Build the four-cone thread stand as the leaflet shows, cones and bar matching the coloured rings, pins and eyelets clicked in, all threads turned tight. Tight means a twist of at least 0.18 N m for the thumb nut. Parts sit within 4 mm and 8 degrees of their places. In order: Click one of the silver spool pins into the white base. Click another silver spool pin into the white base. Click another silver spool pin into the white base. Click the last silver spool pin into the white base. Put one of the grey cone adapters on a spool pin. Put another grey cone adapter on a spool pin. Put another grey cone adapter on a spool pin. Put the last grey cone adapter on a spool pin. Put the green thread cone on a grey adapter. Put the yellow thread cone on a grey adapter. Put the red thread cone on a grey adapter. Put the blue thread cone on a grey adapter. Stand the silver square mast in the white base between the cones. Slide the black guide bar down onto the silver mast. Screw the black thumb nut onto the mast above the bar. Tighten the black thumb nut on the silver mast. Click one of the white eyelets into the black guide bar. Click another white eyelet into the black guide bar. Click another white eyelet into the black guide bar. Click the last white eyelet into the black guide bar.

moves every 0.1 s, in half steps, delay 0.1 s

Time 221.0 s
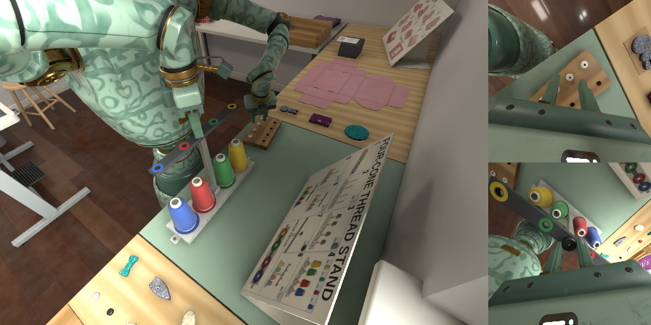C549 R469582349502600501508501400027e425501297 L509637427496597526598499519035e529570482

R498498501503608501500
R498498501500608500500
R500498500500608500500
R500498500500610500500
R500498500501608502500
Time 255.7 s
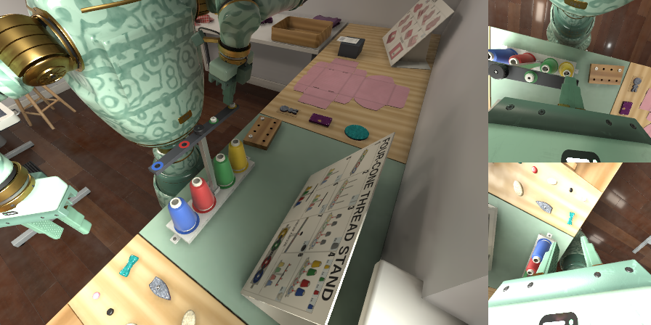C549 R415591291503600501401503486042e344549301 L486581376480597513556501583000e534530431

L499512503
L499500503
L500490500
L500482500501500502530
L499484503
hold
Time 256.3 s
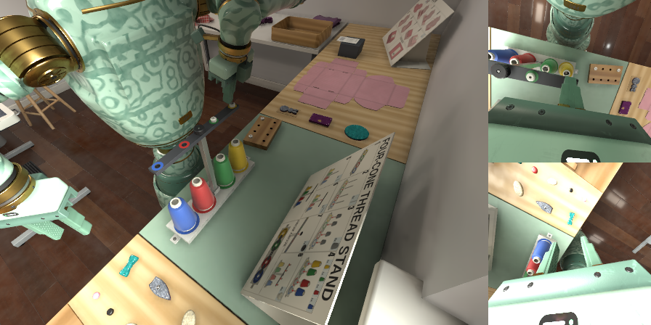C549 R416591291503600501401503486042e344549301 L486578376479597514556500583015e533528431

L500498500
hold
hold
hold
L507482502500498500500
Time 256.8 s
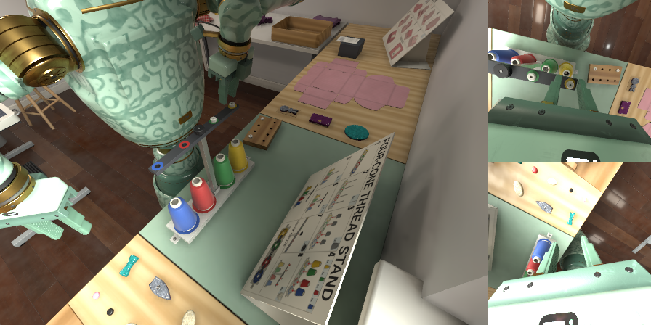C549 R416591291503600501401503486042e344549301 L486578376479597514556500583030e533528431

L517468507500496500500
L529486531501492502500
L539516555504488505500
L544540570504486505500
L541556575504484505500
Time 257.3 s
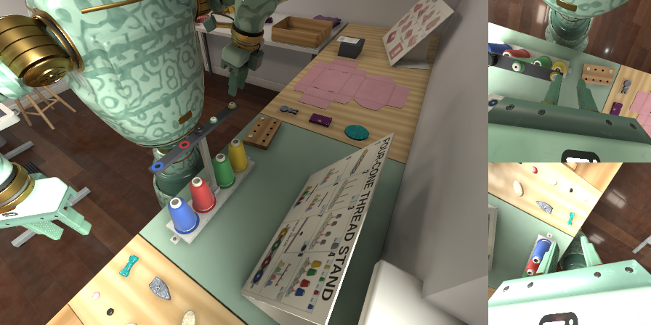C549 R416591291503600501401503486042e344549301 L494578386475596513549501587030e538529445

L537562574504484507500
L537564574504484507506
L536566572504484505500
L534568571504484505500
L533570569502484506500
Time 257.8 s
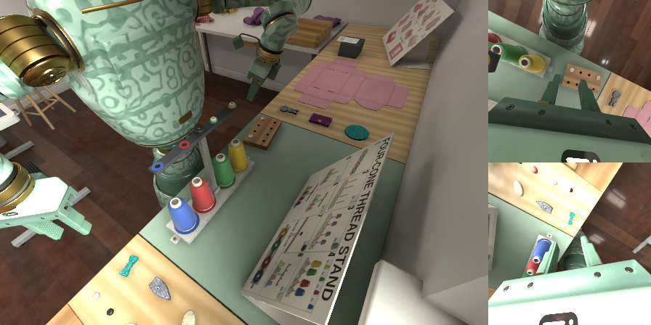C549 R416591291503600501401503486042e344549301 L505597407467594512534500594036e538543470

L533572569502482506500
L531572568502482506500
L528574567502484506500
L528574565502484506500
L527576563502484506500
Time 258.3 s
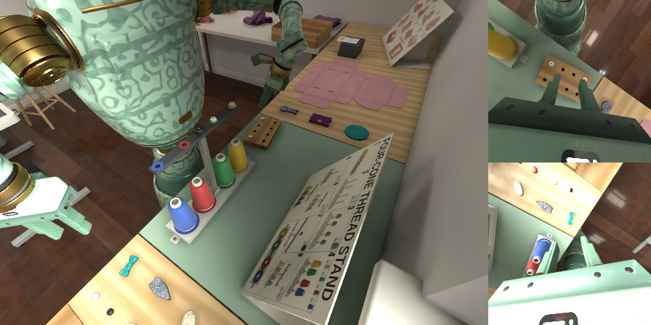C549 R416591291503600501401503486042e344549301 L513617426460591508518500598036e531552492

L524578560501484504500
L517576553501484504500
L504556532501490502500
L494538515501494502500
L493520504
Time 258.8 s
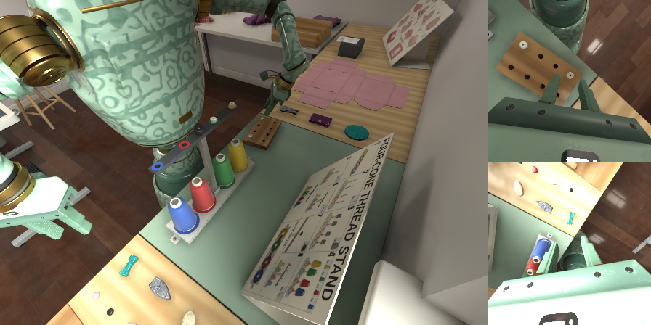C549 R416591291503600501401503486042e344549301 L516635437455589504507499600036e526556499

L494510502
L496504501
hold
hold
hold
L494512500
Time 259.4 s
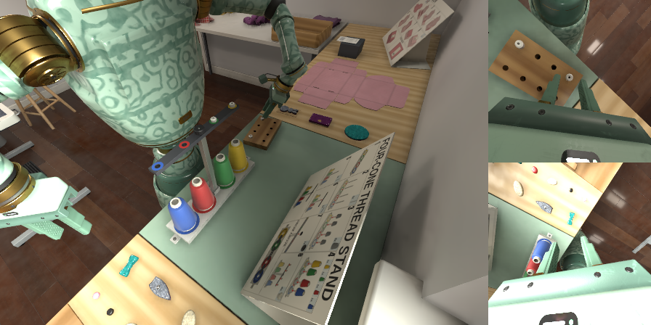C549 R416591291503600501401503486042e344549301 L515636437455589504507499600036e526557499

L488526502
L485528501
L488522502497500499500
L494512502
L498504501500500500500
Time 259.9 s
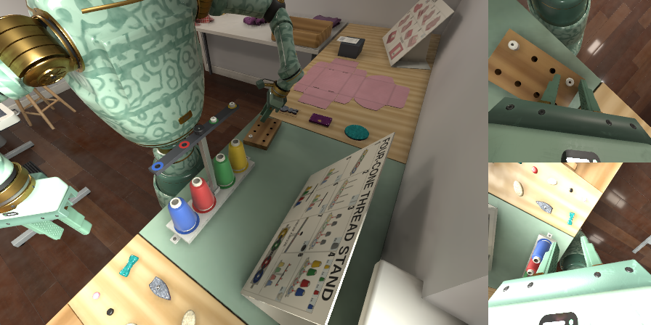C549 R416591291503600501401503486042e344549301 L512642438456590503507500600036e525560499

L500500500
hold
L500498500500500500464
hold
hold
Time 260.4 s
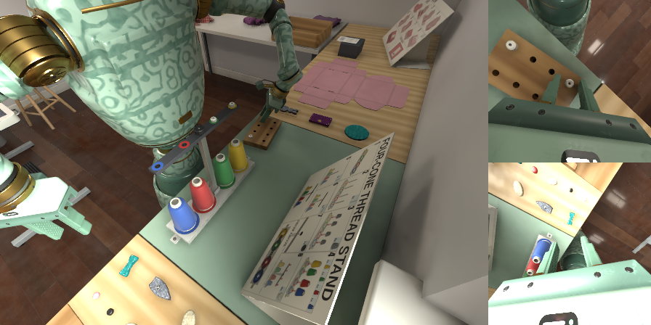C549 R416591291503600501401503486042e344549301 L512642437456590503507500600014e525560499

hold
L498496501
L498476501
L500452500
L497430497
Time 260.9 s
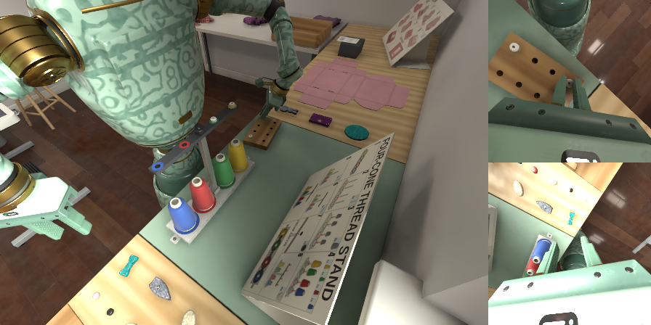C549 R416591291502600501401503486042e344549301 L512637437456590503507500600014e525557500

L495412491
L489402480
L484400470
L477404457
L472408448
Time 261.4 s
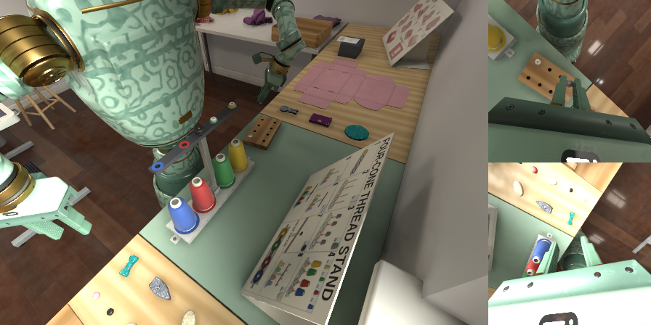C549 R416591291502600501401503486042e344549301 L509612431456590503507500600014e527549500

L467414439
L463422432e536472429
L459428425e536472419
L460434423501500502500
L459442421
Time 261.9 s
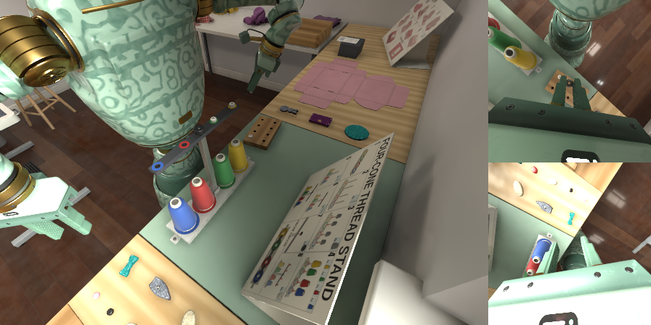C549 R416592291502600501401503486042e344549300 L499591411456590503507500600014e536543481

L456446418
L455452414
L454456412
L454460410
L453464408
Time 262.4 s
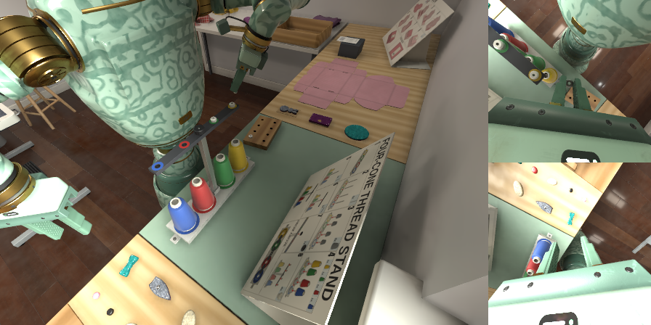C549 R416591291502600501401502486042e344549300 L487578387455589504508500600014e539535452

L453468408
L453472408
L452478404
L451482402
L451488402
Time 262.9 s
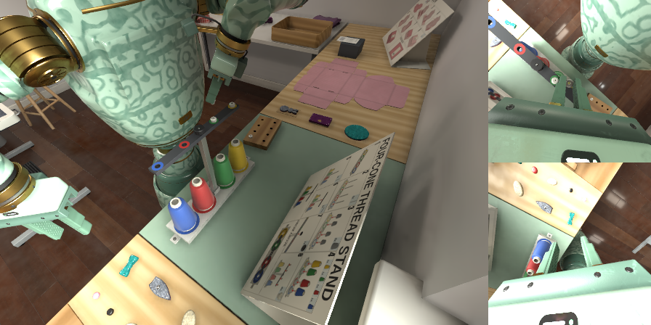C549 R416591291502600501401502486042e344549300 L474570362455589504508500600014e530530424

L451496402
L454510406
L460522416
L474530445
L490532476
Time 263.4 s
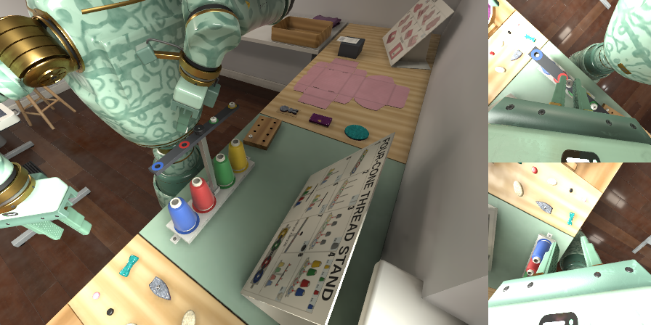C549 R415592291502600501401503486042e344549300 L462573339454589504508499600014e515532404

L500526494
L500514500497500499500
L500506500
Le501494502
hold
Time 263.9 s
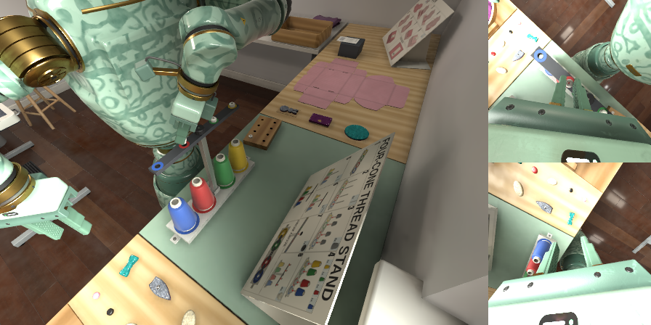C549 R415592291503600501401503486042e344549301 L462577338455589503507501600014e515534403

hold
L499502503
L497504503501500502500
L499510503
L499514503
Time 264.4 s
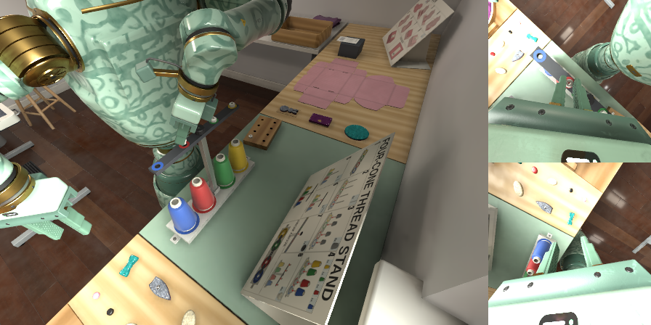C549 R416592291503600501401503486042e344549301 L462579338454589503507501600014e515535403

L498516501
L498518501
L498518501
L499522503
hold
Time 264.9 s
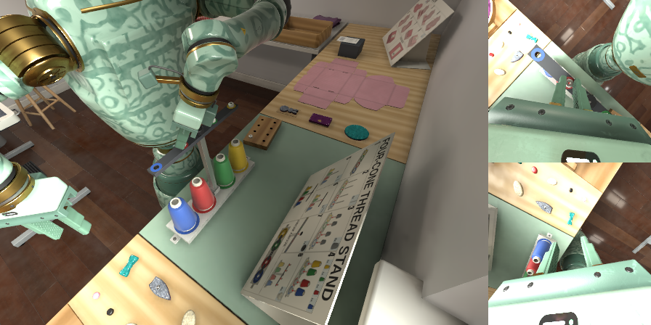C549 R415591291503600501401503486042e344549301 L461581338453588502507502600014e515537403

hold
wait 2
L504512505
L506508504
L505502503
L505498503
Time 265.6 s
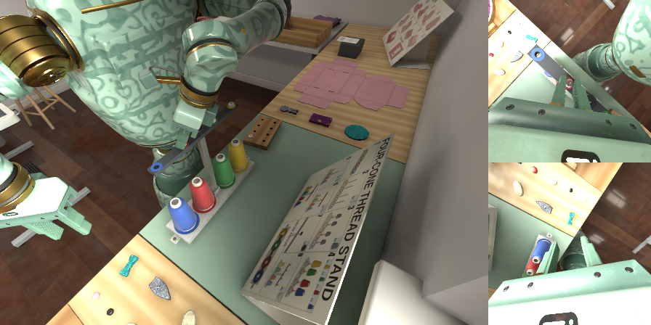C549 R416592291503600501401503486042e344549301 L462581338454589502507501600014e515537403

L503498501
L500498500500500500516
hold
hold
hold
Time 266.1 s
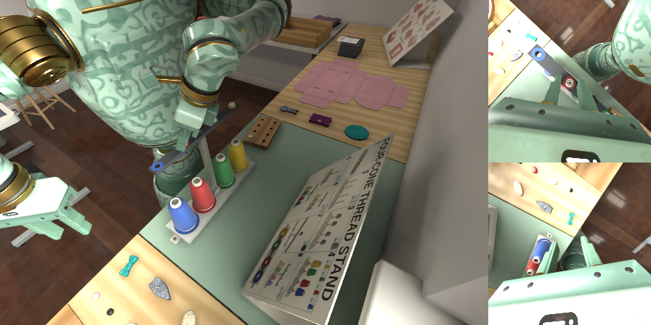C549 R416591291503600501401503486042e344549301 L462581338454589503507501600030e515536403

hold
hold
L504488501
L509478501500500500470
L497482503
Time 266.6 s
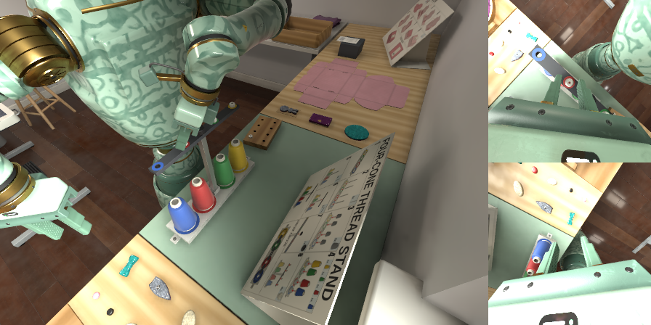C549 R416591291503600501401503486042e344549301 L463578338454589503507501600019e515535404

L484492503
L484496501
L494500502
L501506502
L501512502
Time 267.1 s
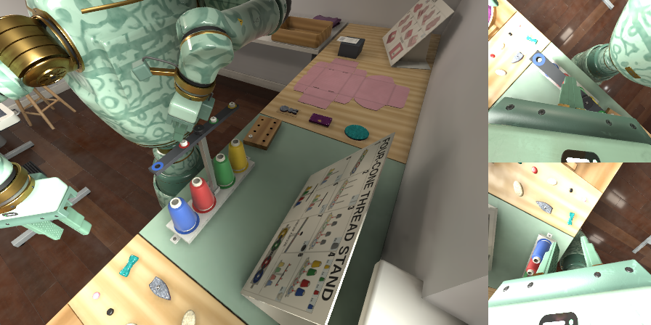C549 R416591291503600501401503486042e344549301 L460578339454589503507501600000e515535403

L498514501
L498514501
L498520501
L499524503501500497500
hold
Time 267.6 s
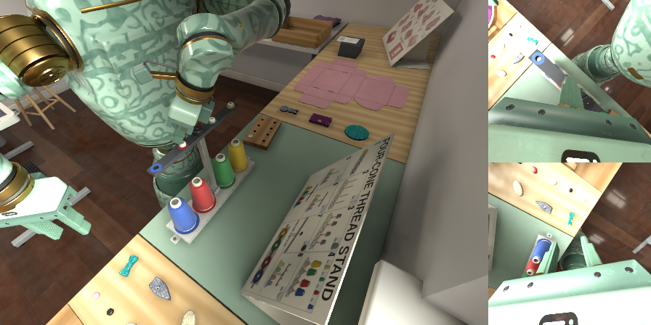C549 R415591291503600501401503486042e344549301 L459579338453588502507502600000e515536403

hold
hold
L506512504
L506500504
L503492503
L501484502502500499530
